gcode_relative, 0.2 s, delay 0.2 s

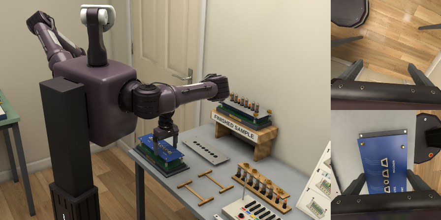R 377 -57 879, 1 0 -100, -96 27 -1, 99. L 343 508 966, 0 0 -100, 0 100 0, 110. Base. Camera -716 -944 1741, 70 57 -42, 63 -77 1

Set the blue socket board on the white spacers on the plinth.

T1 G91 G1 X-0.4 Y-0.3 Z-4.6 A0.0 B0.0 C0.0 S88.3
T2 G91 G1 X-0.7 Y-0.1 Z0.4
